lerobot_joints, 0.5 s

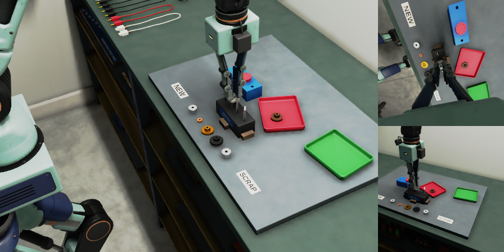R joints 12 27 1 99 0 54 82, 518 -91 107, 0 0 -100, 100 -4 0, 10. Torso joints 282. Base. Camera 78 -808 761, 31 68 -67, 88 -47 -7
{"j1.pos": 11.5, "j2.pos": 26.5, "j3.pos": 1.0, "j4.pos": 99.3, "j5.pos": -0.1, "j6.pos": 54.0, "j7.pos": 81.6, "grip.pos": 8, "t1.pos": 282.3, "forward.pos": 0.0, "left.pos": 0.0, "turn_left.pos": 0.0}

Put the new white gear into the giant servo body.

{"j1.pos": 11.5, "j2.pos": 27.5, "j3.pos": 0.9, "j4.pos": 100.0, "j5.pos": -0.1, "j6.pos": 52.3, "j7.pos": 81.6, "grip.pos": 6, "t1.pos": 282.3, "forward.pos": 0.1, "left.pos": -0.1, "turn_left.pos": 0.0}
